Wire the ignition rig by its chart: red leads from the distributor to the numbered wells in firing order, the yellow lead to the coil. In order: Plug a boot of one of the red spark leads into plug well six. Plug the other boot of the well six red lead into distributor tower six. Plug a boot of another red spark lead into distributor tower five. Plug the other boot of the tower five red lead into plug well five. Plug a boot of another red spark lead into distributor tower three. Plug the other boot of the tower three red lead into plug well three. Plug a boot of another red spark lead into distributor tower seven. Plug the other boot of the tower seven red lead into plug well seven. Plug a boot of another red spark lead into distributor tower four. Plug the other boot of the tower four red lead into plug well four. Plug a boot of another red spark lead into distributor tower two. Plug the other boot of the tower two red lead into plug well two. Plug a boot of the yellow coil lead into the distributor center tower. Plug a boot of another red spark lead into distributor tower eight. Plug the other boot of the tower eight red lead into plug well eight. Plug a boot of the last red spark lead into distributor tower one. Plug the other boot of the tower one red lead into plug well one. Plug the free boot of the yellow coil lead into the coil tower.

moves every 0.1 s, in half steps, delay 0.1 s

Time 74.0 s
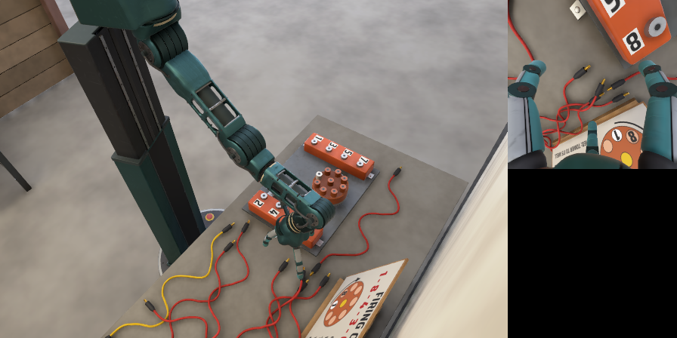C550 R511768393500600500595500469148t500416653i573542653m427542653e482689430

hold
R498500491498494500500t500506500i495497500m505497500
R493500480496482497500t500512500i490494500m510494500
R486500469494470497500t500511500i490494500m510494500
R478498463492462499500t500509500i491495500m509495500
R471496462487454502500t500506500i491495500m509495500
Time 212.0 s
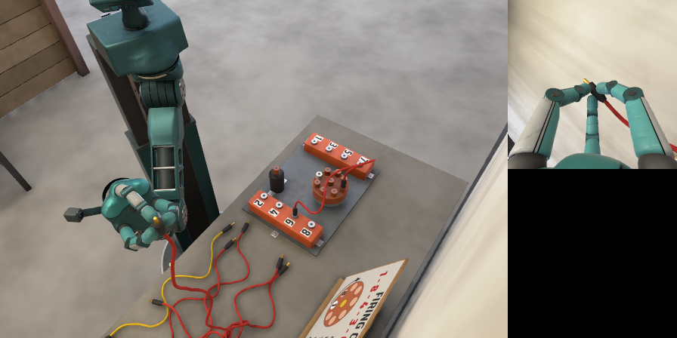C550 R456620328561451438537587468012t500488653i514508652m488507651e427718395

hold
hold
hold
hold
hold
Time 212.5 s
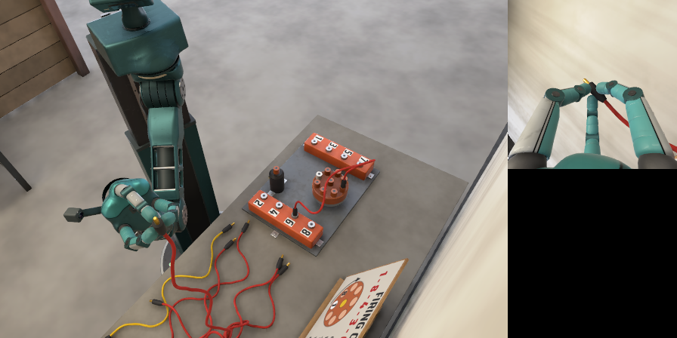C550 R456620328561451438537587468012t500488653i514508652m488507651e427718395

hold
hold
hold
hold
hold
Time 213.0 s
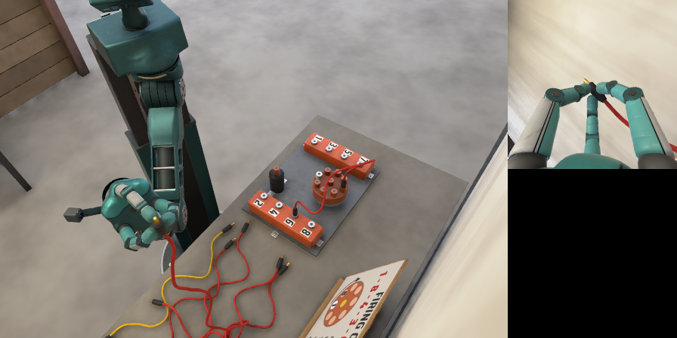C550 R456620328561451438537587468012t500488653i514508652m488507651e427718395

hold
hold
hold
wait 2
R486444497490500498500
R473408493482500497500
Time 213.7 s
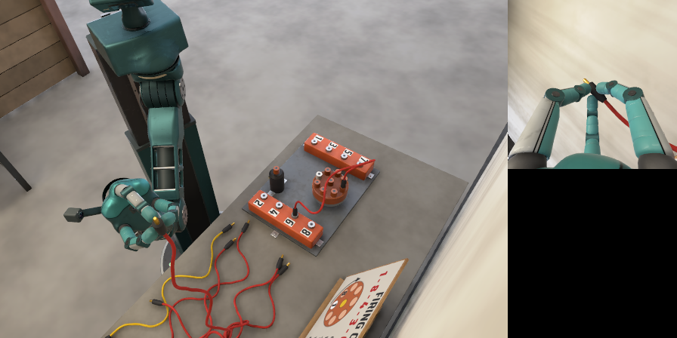C550 R456620328561451438537587468012t500488653i514508652m488507651e427718395

R465476493491500496500
R465566493503502494500
R466526496497502493500
R468444496487500493500
R469482494493500493500
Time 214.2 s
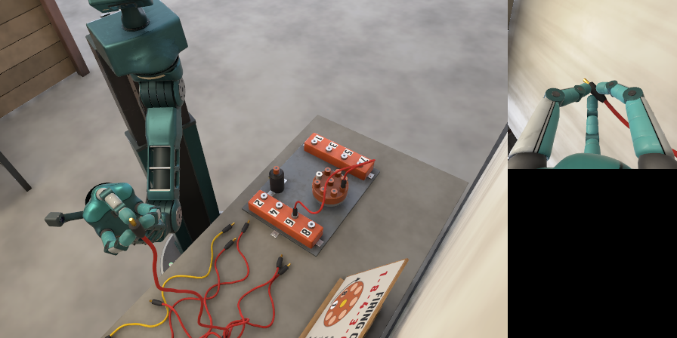C550 R448616326559445441540583462012t500488653i514508652m488507651e424715394

R467566492506502491500
R465528493501502494500
R466444496493500497500
R469482494502500498500
R467564494515502497500
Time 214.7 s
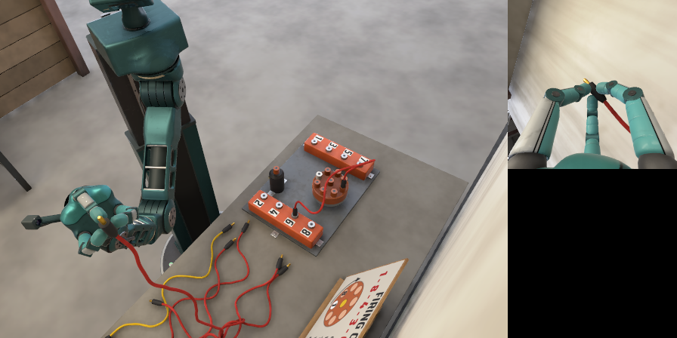C550 R439612325555439443544579458012t500488653i514508652m488507651e420712392

R467526494509502496500
R468444496496500497500
R469484494503500496500
R467564494515502495500
R467524494509502496500
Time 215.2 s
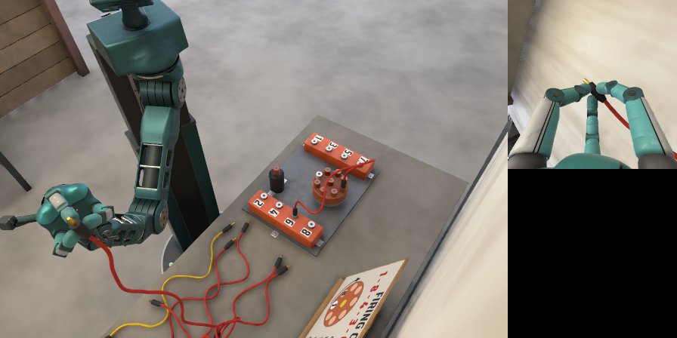C550 R430613323553441439546580462012t500488653i514508652m488507651e415713393

R469444494496500497500
R469484494501500496500
R469574494514500492500
R480580496515500495500
R494532501
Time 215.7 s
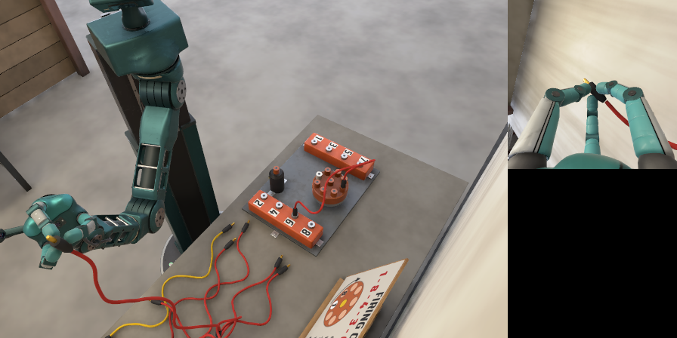C550 R421621321550443435550581468012t500488653i514508652m488507651e412717396

hold
hold
hold
hold
hold
